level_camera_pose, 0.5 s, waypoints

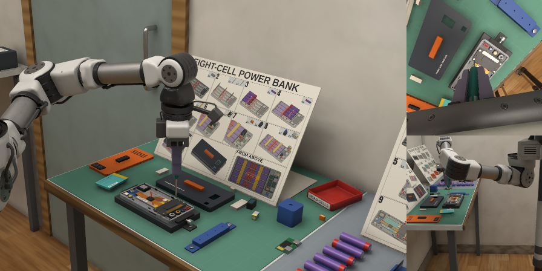R -43 506 1040, 0 100 0, 8 0 -100, 14. Base. Camera 1466, 1 38 92, 100 -3 0
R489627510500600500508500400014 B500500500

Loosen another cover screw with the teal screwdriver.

R489629510500600500509500400000 B499500500
